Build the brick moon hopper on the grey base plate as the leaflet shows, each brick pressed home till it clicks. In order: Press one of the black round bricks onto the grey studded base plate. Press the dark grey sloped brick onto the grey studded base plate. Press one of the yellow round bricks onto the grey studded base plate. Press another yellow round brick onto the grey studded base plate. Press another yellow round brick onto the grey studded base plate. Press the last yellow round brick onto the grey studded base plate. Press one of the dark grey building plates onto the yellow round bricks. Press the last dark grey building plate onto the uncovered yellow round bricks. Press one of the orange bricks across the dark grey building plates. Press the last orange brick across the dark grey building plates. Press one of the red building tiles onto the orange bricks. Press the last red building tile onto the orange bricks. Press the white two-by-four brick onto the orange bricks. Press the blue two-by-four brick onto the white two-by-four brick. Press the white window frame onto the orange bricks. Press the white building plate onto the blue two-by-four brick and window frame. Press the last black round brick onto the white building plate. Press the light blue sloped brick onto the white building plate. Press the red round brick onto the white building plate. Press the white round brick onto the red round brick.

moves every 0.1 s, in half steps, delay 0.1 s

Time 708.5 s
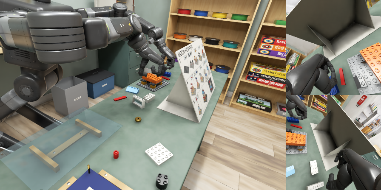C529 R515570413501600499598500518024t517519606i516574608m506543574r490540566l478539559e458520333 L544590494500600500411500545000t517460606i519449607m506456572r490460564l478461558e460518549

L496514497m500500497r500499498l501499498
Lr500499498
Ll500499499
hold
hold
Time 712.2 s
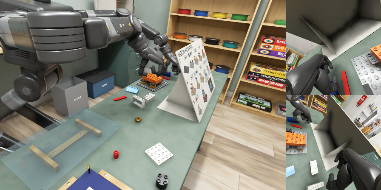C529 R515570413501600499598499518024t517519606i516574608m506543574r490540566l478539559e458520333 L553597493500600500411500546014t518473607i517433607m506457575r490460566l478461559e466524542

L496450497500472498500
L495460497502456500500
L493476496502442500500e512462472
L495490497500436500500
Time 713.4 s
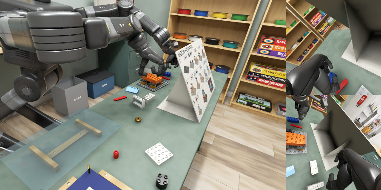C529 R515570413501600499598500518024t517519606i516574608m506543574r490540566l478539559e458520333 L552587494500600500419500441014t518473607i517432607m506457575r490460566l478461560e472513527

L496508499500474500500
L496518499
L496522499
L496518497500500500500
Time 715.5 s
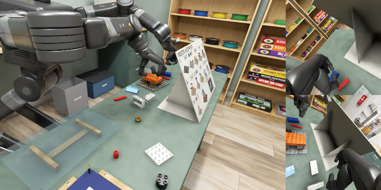C529 R515570413501600499598499518024t517519606i516574608m506543574r490540566l478539559e458520333 L551582493500600500417500444004t518468606i518441608m506457575r490460566l478461560e471510529

L482500498500568498500t500496500i501505500e472514558
L482500498500568498500i500505500e473518554
L482502498500568500500t500497500e474522548
L484500499500568500500t500497500i500502500e478524540
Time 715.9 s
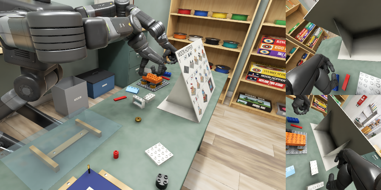C529 R515570413501600499598499518024t517519606i516574608m506543574r490540566l478539559e458520333 L548581494500600500401500487000t518464606i519447608m506457575r490460566l478461560e465510540

L484500499498566500500t500497500e483528533
L484504501500562500500t500496500
L486514499500548500500t500495500
L488528498500534500500t500499499i500502499
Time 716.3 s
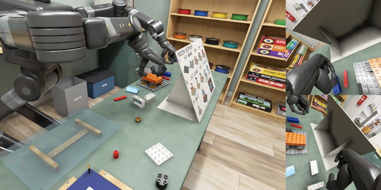C529 R515570413501600499598500518024t517519606i516574608m506543574r490540566l478539559e458520333 L545581494500600500405500532000t518461607i519448608m506457575r490460566l478461560e460513548

L493548496500518500500t500498498i500504498m500500498r500500498l501499498
L495558497i501504498m500500497r500500497l501500497
L495552497m500500497l501500497
L495532497500500500500m500500497r500500497l500500498
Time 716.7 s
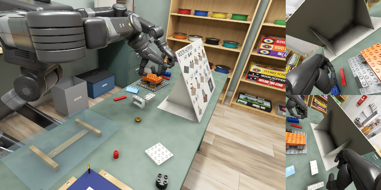C529 R515570413501600499598499518024t517519606i516574608m506543574r490540566l478539559e457520333 L544589494500600500412500547000t517460606i519449608m506457573r490459564l479461558e460519549

Lm500500497
L495504497r499499498l500499499
Lm500499498
hold
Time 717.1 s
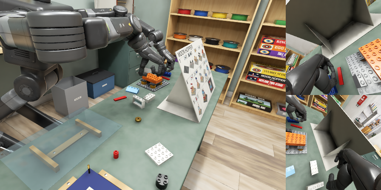C529 R515570413501600499598499518024t517519606i516574608m506543574r490540566l478539559e457520333 L544593494500600500412500547000t517460606i520449608m506457569r490459561l479460555e461521549

Lt500498499i500502499
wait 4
L496514499e507512493
L496528499t501499499i501501499e510516490
L496540499
L496540497t500499499
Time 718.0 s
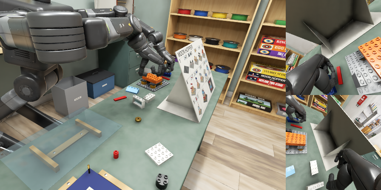C529 R515570413501600499598500518024t517519606i516574608m506543574r490540566l478539559e458520333 L544596494500600500412500547000t517460606i519449608m507456568r490459561l479460555e461521548

L495540497
L495530497
L495522497t500498499
L495518497i500502499
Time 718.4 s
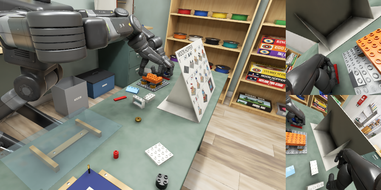C529 R515570413501600499598500518024t517519606i516574608m506543574r490540566l478539559e457520333 L544603494500600500412500547000t517461606i520449608m506456568r490459561l479460555e462525547

L501512494
L508510489t501497499
L523510484i500502499m500500499r500499498l500500499
L533510478t501495499i500503499m500500498l500499498
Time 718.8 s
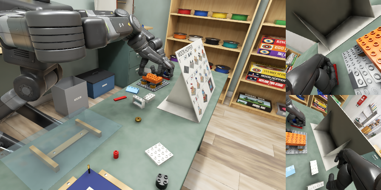C529 R515570413501600499598499518024t517519606i516574608m506543574r490540566l478539559e457520333 L545604494501600499412501547000t517461606i520450606m506456568r490459561l479460555e463526546

L528510481m500500497r500499498
L517510485r500499498l500499498
L505510493
L497506495
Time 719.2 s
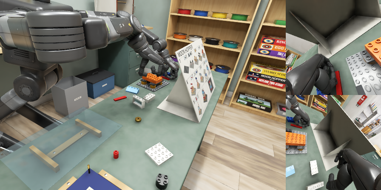C529 R515570413501600499598500518024t517519606i516574608m506543574r490540566l478539559e458520333 L552604491500600499412501547000t517461605i520450606m507456565r490458558l478459553e467529541

L495498497
L495484497t501496499e503498496
L495468497t501500500i500498500m500500502r500501501l501501501e502490498
L495456497t500507501i499489501m500499504r500500502l501502503e500488500
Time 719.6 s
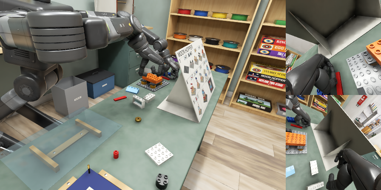C529 R515570413501600499598500518024t517519606i516574608m506543574r490540566l478539559e458520333 L552604490500600500412500547000t517460606i519450607m507456565r490457557l478458552e467528540

L495468497t500512501i498484500m500500504r500501505l501502506
Lt499512500i498486500m500502505r500501504
Lm500501505
Lm500500505r500500502l500500502
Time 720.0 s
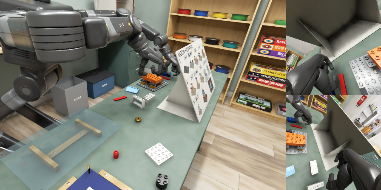C529 R515570413501600499598499518024t517519606i516574608m506543574r490540566l478539559e457520333 L552598490500600500412500547010t517471607i518435608m507456570r490459562l479461557e467524541

Lt500501500r500500502
L495496497r500500502
L495488497
L495474497500494500500r500501501
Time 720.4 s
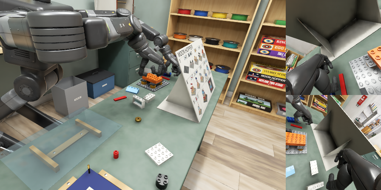C529 R515570413501600499598500518024t517519606i516574608m506543574r490540566l478539559e457520333 L552598490500600500412500547014t517473606i517432608m507456574r490459564l478461559e467524541

L495456497500486500500r500501501
L495452497500472500500
L495462497502458500500r500500501
L495478497502444500500e511466474
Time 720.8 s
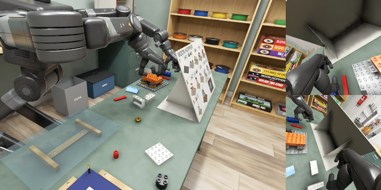C529 R515570413501600499598500518024t517519606i516574608m506543574r490540566l478539559e457520333 L552590490500600499407501538014t517474606i517432608m507456575r490460566l479461559e466519542

L495490497500436500500e517472465
L495498497500432500500
L495500497500432500500
L495502497500432500500
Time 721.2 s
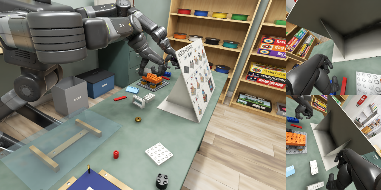C529 R515570413501600499598500518024t517519606i516574608m506543574r490540566l478539559e458520333 L552587490500600500400500497014t517474606i517432608m507456575r490460566l479461559e468512536

L495500497500432500500e527504446
L495500497500434500500
L496500497502436500500
L495504497502446500500
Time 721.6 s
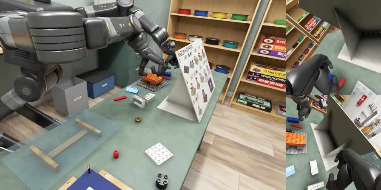C529 R515570413501600499598499518024t517519606i516574608m506543574r490540566l478539559e458520333 L552587490500600500412500452014t517474606i517432608m507456575r490460566l479461559e472510527

L495504497500458500500
L496508499500474500500
L496516499e510520482
L498520500e506518489
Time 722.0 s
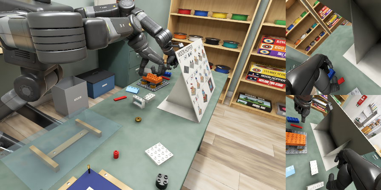C529 R515570413501600499598500518024t517519606i516574608m506543574r490540566l478539559e458520333 L551588490500600500431500428014t517474606i517432608m507456575r490460566l479461559e475513520

L496516497500500500500e506516491
L496512497
hold
hold
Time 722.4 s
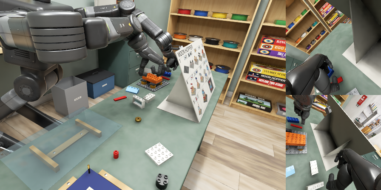C529 R515570413501600499598500518024t517519606i516574608m506543574r490540566l478539559e458520333 L551591490500600500432500427014t517474606i517432608m507456575r490460566l479461559e475513518

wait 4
L496492497t500495500i500505500
L496484499500502500500
L494464499500510500500i501505500
L492452500500520500500i501505500
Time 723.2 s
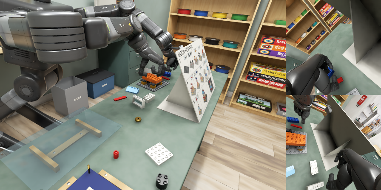C529 R515570413501600499598500518024t517519606i516574608m506543574r490540566l478539559e458520333 L551590490500600500432500427009t517470606i518436608m507456575r490460566l479461559e475513519

L490454500500536500500i500505500
L487468504500550500500t500498500i500505500e477486553
L485486505500562500500t500497500i500505500e473498562
L485494505500566500500t501496500i501505500e471504564
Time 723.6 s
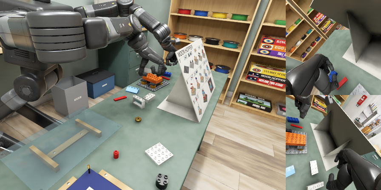C529 R515570413501600499598499518024t517519606i516574608m506543574r490540566l478539559e458520333 L550582491500600500417500444004t517468606i518441608m507456575r490460566l479461559e471508526

L485498503500568500500i501505500e472512560
L483502505500568500500t500497500i500505500e475518554
L483500505498568500500t500497500i500503500
L483502505498566500500t500497500
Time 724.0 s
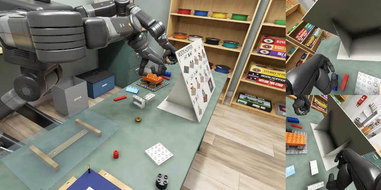C529 R515570413501600499598499518024t517519606i516574608m506543574r490540566l478539559e457520333 L547581492500600501401500488000t518464607i519447608m507456575r490460566l479461559e465507539

L483502505500564500500t500496500
L485502503500562498500t500496500
L487514502500548498500t500498499
L490528500500534500500t500498498i501503498m500500498r500500499l500500499
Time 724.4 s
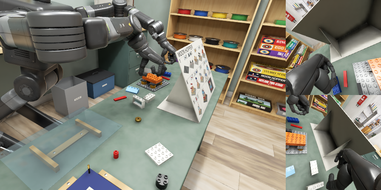C529 R515570413501600499598500518024t517519606i516574608m506543574r490540566l478539559e457520333 L545581493500600500405500532000t518461607i519448608m507456575r490460566l479461559e460512547

L492548498500518500500m500500497r500500497l500500498e509532498
L494558499m500500497l501500497
L495550497m500500497r500500497
L495532497m500500497r500499497l500499498
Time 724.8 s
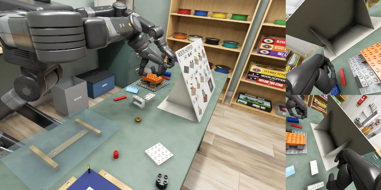C529 R515570413501600499598500518024t517519606i516574608m506543574r490540566l478539559e457520333 L544589494500600500412501547000t517460606i520449608m507456572r490460564l479461558e460517548

L495514497
Lm500500498l500499499
hold
hold
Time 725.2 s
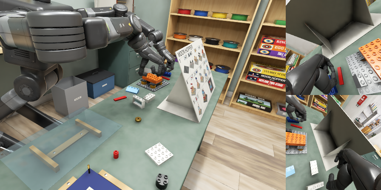C529 R515570413501600499598499518024t517519606i516574608m506543574r490540566l478539559e457520333 L544593494501600500412501547000t517460606i520449608m507456568r490459561l479460555e461519548

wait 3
L496514497
L496528497
L496542497
L496542497i500502499
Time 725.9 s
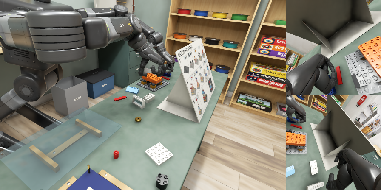C529 R515570413501600499598499518024t517519606i516574608m506543574r490540566l478539559e457520333 L544597494500600500412500547000t517460606i520449608m507456568r490459561l479460555e461520548

L495536497
L495528497500500500500
L495522497
L495518497
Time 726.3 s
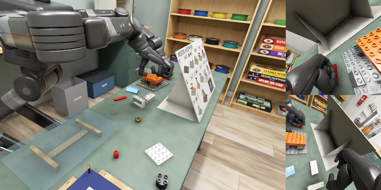C529 R515570413501600499598500518024t517519606i516574608m506543574r490540566l478539559e457520333 L544604494500600500412500547000t517460606i519449608m507456568r490459561l479460555e462524547

L499512494
L508512489i500502499
L523510484t500496498i500502499m500500499r500499498l500500498
L533510480t501496499m500500498e528522461
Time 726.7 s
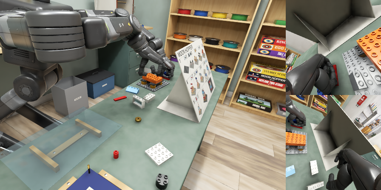C529 R515570413501600499598499518024t517519606i516574608m506543574r490540566l478539559e457520333 L546604493501600499412501547000t517461605i520450606m507456568r490459561l479460555e463525546

L528510481i501503500m500500497r500499497
L517510485m500499498l500499499
Li500503499l500499499
L497508495
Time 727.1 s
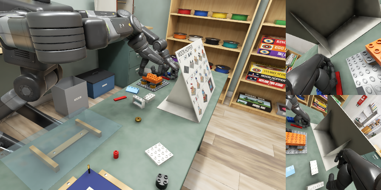C529 R515570413501600499598500518024t517519606i516574608m506543574r490540566l478539559e458520333 L552604490500600499412501547000t517461605i520450607m507456565r490458558l478459553e467527540

L495498497m500500499
L495484497
L495468497t501500500i500498500m500500502r500501501l501501501
L495456497t500507501i499489501r500502503l500500503
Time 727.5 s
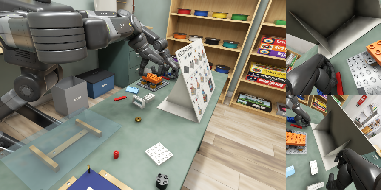C529 R515570413500600499598500518024t517519606i516574608m506543574r490540566l478539559e458520333 L552603490500600499412500547000t518461606i519450607m507455564r490458558l478459552e468526540

L495468497t500511501i498484500m499500506r500502507l500501504
Lt499511501i498486501m499501504l500501503
Li499492500m500500506r500500504l500501502
Lt500503500m500501505r500500502l500500502
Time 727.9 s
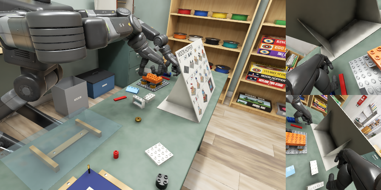C529 R515570413501600499598499518024t517519606i516574608m506543574r490540566l478539559e457520333 L552598490500600500412500547011t517471607i517434608m506456570r490460564l478460556e467524541

L495500497
L495496497l501501502
L495488497
L495474497500494500500
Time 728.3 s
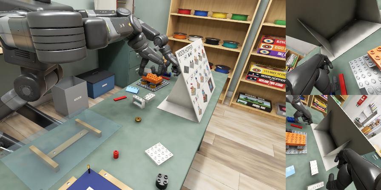C529 R515570413501600499598500518024t517519606i516574608m506543574r490540566l478539559e458520333 L552597490500600500412500547014t517473607i517432608m506457575r490460566l479461559e467524541

L495456497500486500500e501476494
L495452497502472500500
L495460495502458500500
L495478497502444500500
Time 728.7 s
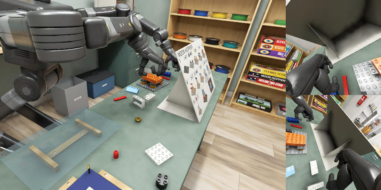C529 R515570413501600499598499518024t517519606i516574608m506543574r490540566l478539559e457520333 L552589490500600500406500534014t517473607i517432608m506457575r490460566l479461559e466517541

L495490497500436500500e513494476
L495498497500432500500
L495502497500430500500
L495502497500432500500
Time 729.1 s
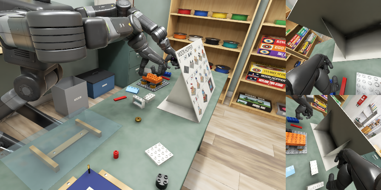C529 R515570413501600499598500518024t517519606i516574608m506543574r490540566l478539559e457520333 L552587490500600500400500492014t517473607i517432608m506457575r490460566l479461559e467513537

L495500497500432500500
L495500497500434500500
L496500497500436500500e526510442
L496502497502446500500
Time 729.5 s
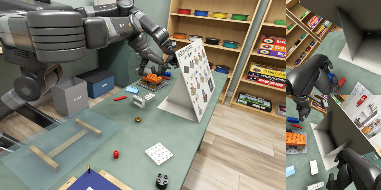C529 R515570413501600499598500518024t517519606i516574608m506543574r490540566l478539559e457520333 L551587490500600500415500447014t517473607i517432608m506457575r490460566l479461559e472512528

L496502497502458500500
L494510499500474500500
L496518499500488500500
L496520499
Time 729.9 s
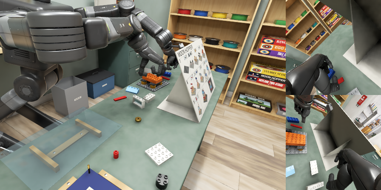C529 R515570413501600499598500518024t517519606i516574608m506543574r490540566l478539559e458520333 L551588490500600500432500427014t517473607i517432608m506457575r490460566l479461559e475513520

L496516497
L496510497
hold
hold
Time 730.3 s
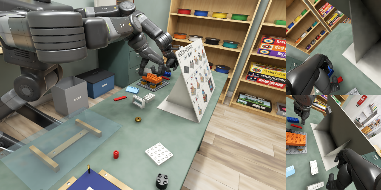C529 R515570413501600499598500518024t517519606i516574608m506543574r490540566l478539559e458520333 L551591490500600500432500427014t517473607i517432608m506457575r490460566l479461559e475515519

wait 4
L496492499t500495499i500505500
L496482499
L496464499500508500500i500505500
L494454499500520500500t500498500i501505500e488478522
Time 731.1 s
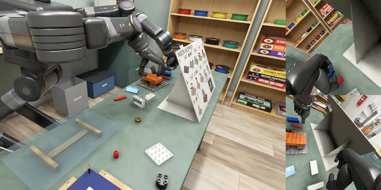C529 R515570413501600499598500518024t517519606i516574608m506543574r490540566l478539559e458520333 L551589490500600500431500427008t517469606i518436608m506457574r490460566l479461559e475514520

L489456502500538500500i501505500e482478539
L485468503500552500500t500499500i501505500e475482554
L485484505500560500500t500497500i500505500
L485496505500566500500t500497500i500505500
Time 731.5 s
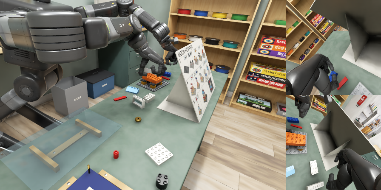C529 R515570413501600499598500518024t517519606i516574608m506543574r490540566l478539559e458520333 L550581491500600500414500449003t517467606i519442608m506457574r490460566l479461559e471508527

L485500505500568500500t500496500i500505500
L485500505500568500500t500497500i501505499e470516557
L483500505500568500500t500497500e474520550
L483500505500568500500t500497500e477522542
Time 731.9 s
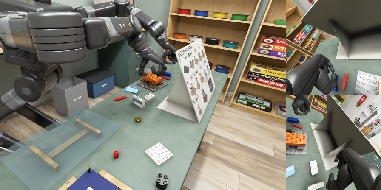C529 R515570413501600499598499518024t517519606i516574608m506543574r490540566l478539559e458520333 L547581492500600500400500494000t517463606i519448608m506457574r490460566l479461559e465509539

L483500505498564500500t500497500i500501500
L485504503498560500500t500496500
L487516502500548500500t500495500
L490530500500534500500t500498499i500503499m500500499
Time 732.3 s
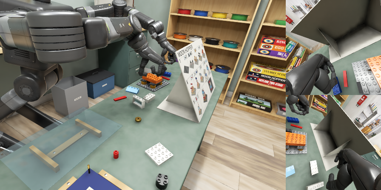C529 R515570413501600499598499518024t517519606i516574608m506543574r490540566l478539559e457520333 L545581494500600500407500536000t517460607i519448608m506457574r490460566l479461559e460513548

L492548498500518500500t501498498m500500497r500499498l500500498
L494558499i501504498r500500497e511534494
L494548499m500500497l500500497
L495530497m500500497r500500497l500499498
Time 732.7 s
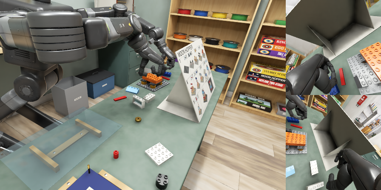C529 R515570413501600499598500518024t517519606i516574608m506543574r490540566l478539559e458520333 L544591494500600499411500547000t518460606i519449608m506457572r490460564l479461557e460518549

L495514497
L495506497m500499498l500499499
Lr499499499
hold
Lt500498499i500502499
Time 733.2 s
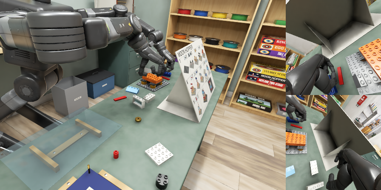C529 R515570413501600499598499518024t517519606i516574608m506543574r490540566l478539559e458520333 L544593494500600499411500546000t518460606i519449608m506456568r490459561l478460555e461520548

hold
hold
Li500501499
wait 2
L496514497
L496528497
L496540497
L496542497
